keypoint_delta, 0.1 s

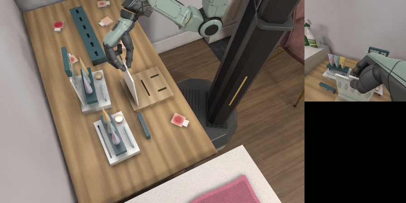R -100 711 546, 22 87 -45, -91 2 -41, 2, tips 19 44 148, 31 66 150, 8 66 150, -13 49 78. Base. Camera 934, 0 88 48, 100 0 0

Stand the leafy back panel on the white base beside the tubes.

R500500500496499498504499502t502514495i498493497m500494497r500500497 B500500500
